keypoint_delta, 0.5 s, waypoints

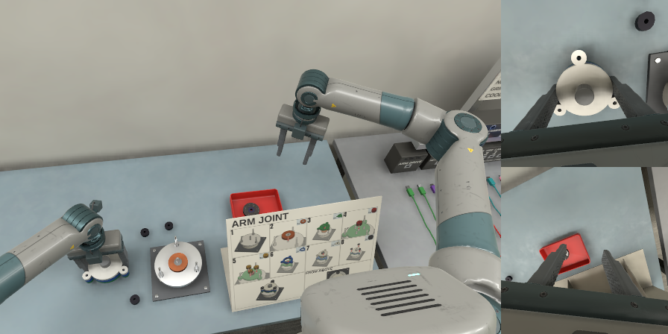R 201 852 675, 0 100 0, 94 0 -33, 68. L -316 1061 403, 0 100 0, 98 0 19, 94. Base. Camera 1079, 7 80 59, 100 -9 0

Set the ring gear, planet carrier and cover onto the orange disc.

R500499499500500501500500501 L541401500490499499510500503 B500500500
